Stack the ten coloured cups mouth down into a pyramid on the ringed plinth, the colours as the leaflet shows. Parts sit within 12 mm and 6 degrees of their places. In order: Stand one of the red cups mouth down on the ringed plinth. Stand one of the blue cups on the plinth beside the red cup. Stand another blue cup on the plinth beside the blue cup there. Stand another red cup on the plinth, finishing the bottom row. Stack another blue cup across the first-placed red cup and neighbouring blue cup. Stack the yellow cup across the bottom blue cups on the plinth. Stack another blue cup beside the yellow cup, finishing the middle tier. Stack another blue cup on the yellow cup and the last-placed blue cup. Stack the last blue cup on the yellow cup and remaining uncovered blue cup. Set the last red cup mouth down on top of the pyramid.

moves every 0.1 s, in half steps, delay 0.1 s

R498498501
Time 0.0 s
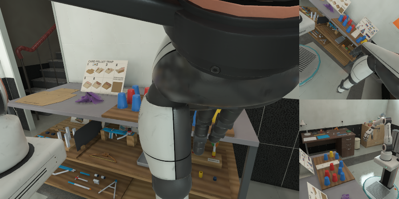C519 R507544290500600500514500599136t521485675i530648677m506649678r482650673l460647646e429445314

B504497500
B514491500
B527482500
R502500509 B537475500
B543470500
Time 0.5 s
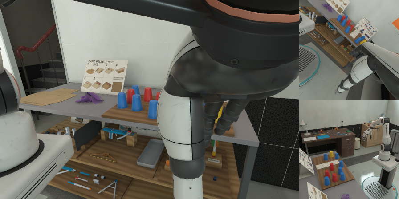C519 R513543297501600500515500599136t521484675i530648677m506649678r482650673l460647646e434445320

B545469500
B541472500
B533478501
B521486501
B509494500
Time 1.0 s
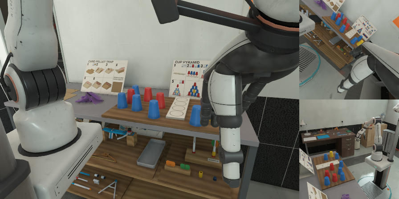C519 R531544317500600500514500599136t521484675i530648677m506649678r482650673l460647646e452445339

hold
hold
hold
hold
hold
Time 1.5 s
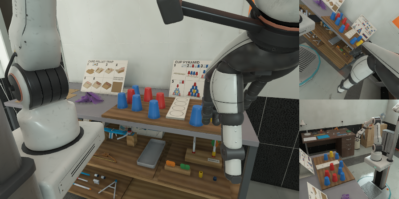C519 R531544317500600500514500599136t521484675i530648677m506649678r482650673l460647646e453445341

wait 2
Ri501500500r500497501
Ri502500500m501500500r500465500l501486506
Ri503500500m502500500r501423476l505444506
Rm503500500r503420439l510414475
Rr504453427l508433440
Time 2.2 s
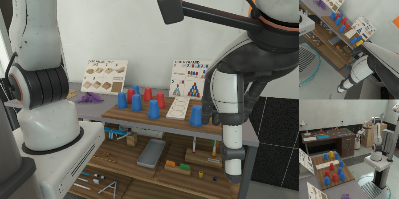C519 R531544317500600500514500599136t521484675i533648677m507649678r483584658l463603654e453445341

Rr502488452l504471440
Rl500498471
Rl501500493
R498500510t500503501i501494501m500497500r500500498l501501495
R492504532500502500500t500509501i501488501m500491500r500500499
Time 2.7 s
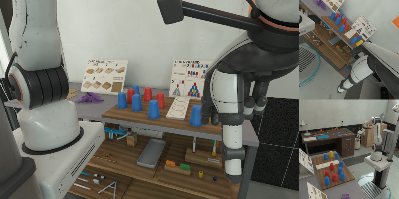C519 R531544317500600500514500599136t521484675i533648677m509649678r486557595l470554589e453445341

R488508561500506500500t500511501i500486500m500488500
R484510585500508500500t500511500i500489500m500488500
R481510600500510500500t500511500i500489500m500488500
R479510607499510498500t500512500i500495500m500488500
R478510610500510497500t500511500i500495500m500489500
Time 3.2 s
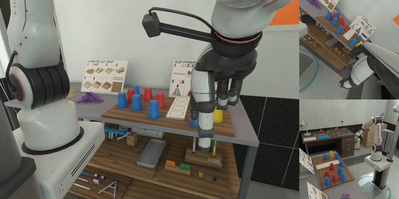C519 R528547337499600499521501598105t521502677i534627678m509630678r486557594l470555585e446441349

R478510610502510499500t500505500i500496500m500495500
R478510610502510499500t499500500i500499500m500499500
R480508609503510497500t500507500i500496500m500496500r500500498l500501498
R480508609503510497500t500502500i500498500m500499500r501500500l500500499
R478508610503510497500t501506500i500496500m500497500r500500499l500500499
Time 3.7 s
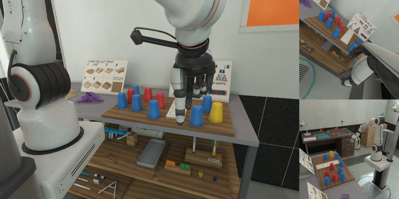C519 R523550366500600498531502595088t521513677i534622678m509621678r486557593l470556584e432437360

R478508610503510497500t500498500i500501500m500501500r500500501l501500501
R478508610503510497500i500501500
R480508609503510497500
R480508609503510497500
R480508609503510497500
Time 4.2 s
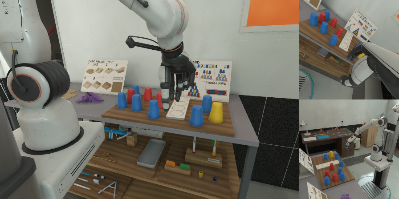C519 R518553395500600498540502592089t521512677i534621678m509621678r486557594l470556585e421437363

R478508610504510499500
R480506609504510499500
R480506609503510497500
R480506609505510496500
R479506607505510496500
